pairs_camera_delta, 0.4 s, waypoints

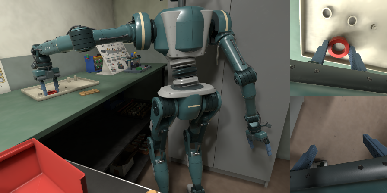R 697 322 1027, 31 95 10, 22 3 -98, 110. L -490 -25 887, 5 94 34, 63 -30 72, 49. Base. Camera 1181, -5 -94 -34

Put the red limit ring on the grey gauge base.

R: position x=+0 y=+0 z=+0 | L: position x=+22 y=-50 z=+14 grip=-6 | base forward=+0 left=+0 turn_left=+0.0
